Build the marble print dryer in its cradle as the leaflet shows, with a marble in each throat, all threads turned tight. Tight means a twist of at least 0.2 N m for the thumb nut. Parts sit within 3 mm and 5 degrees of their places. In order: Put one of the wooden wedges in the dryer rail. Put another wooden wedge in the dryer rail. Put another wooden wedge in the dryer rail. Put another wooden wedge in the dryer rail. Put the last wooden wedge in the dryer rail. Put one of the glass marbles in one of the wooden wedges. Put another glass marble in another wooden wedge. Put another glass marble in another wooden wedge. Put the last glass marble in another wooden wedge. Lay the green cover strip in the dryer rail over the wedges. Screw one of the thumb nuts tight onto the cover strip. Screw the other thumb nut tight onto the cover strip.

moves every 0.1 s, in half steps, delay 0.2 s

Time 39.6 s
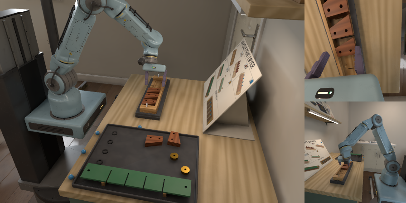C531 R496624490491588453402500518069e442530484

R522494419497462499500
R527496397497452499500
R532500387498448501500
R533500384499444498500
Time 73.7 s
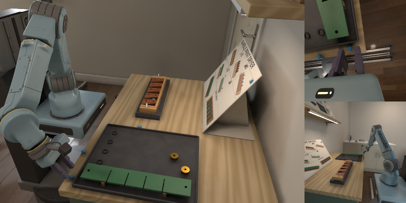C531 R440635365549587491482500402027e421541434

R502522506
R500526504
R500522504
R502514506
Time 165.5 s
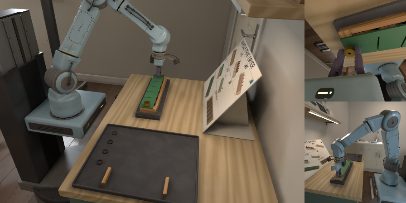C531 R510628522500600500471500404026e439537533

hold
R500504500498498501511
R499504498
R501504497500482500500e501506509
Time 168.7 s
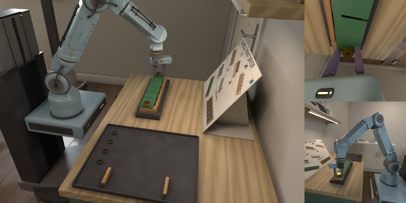C531 R506629523500600500407499463037e446532493

R511500491500396500500
R515500493500396500500
R516500495500400500500
R513500501500408500500
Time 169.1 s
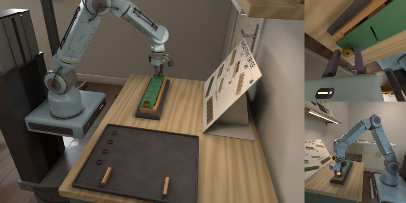C531 R509629521500600500461500408037e449534486

R510500505500432500500
R505500504500468500500
R499500503500494500463
hold
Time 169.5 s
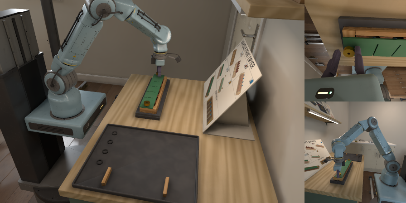C531 R511629522500600500509500400037e452536483

R500500500500500500500
hold
hold
hold
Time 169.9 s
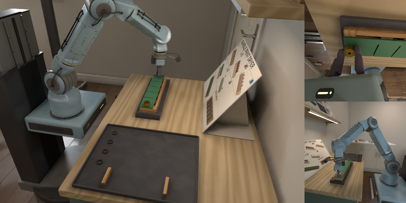C531 R511629522500600500510500400026e452536483

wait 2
R497500499500536500500
R493500500500574500500
R489500502500594500500
R489500505500602500500
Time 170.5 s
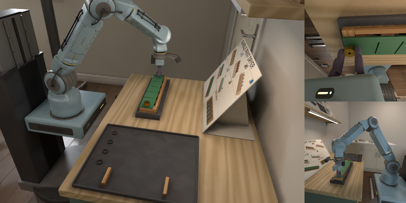C531 R510629522500600500482500402026e451535485

R488502508500608500500
R489502509500610500500
R492502510500608500500
R493502512500610500500
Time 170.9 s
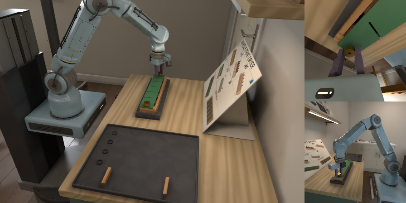C531 R508628523500600500418500443026e447533491

R497502514501608502500
R499502513501608502500
R503502512500608500500
R505502511500606500500
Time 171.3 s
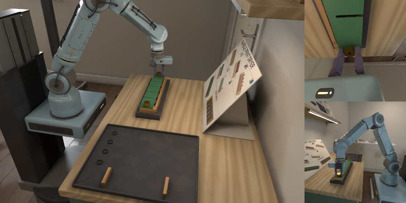C531 R507628526500600500403500523026e445532498

R506502510500608500500
R510502508501608502500
R512502507501610502500
R512502504498610501500
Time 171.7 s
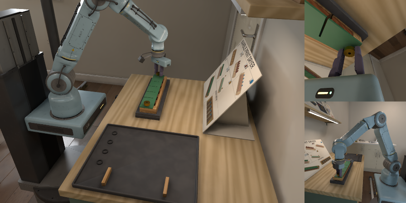C531 R509628528500600500450500587026e445532504

R513502501498614501500
R513502499501614502500
R512504497500614500500
R510504494500614500500
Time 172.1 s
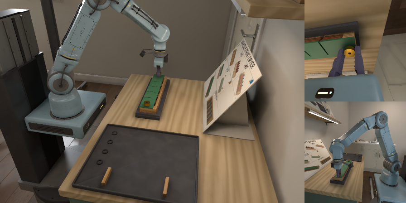C531 R511628528500600500532500595026e445533509

R509504492500614500500
R508504490500612500500
R504504488500614500500
R501504487501614502500
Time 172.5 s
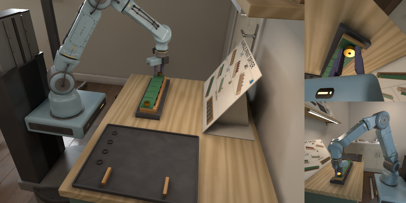C531 R513628526500600500593500537026e445534515

R500504488501614502500
R497504488500614500500
R494504490498612501500
R492504491498612501500
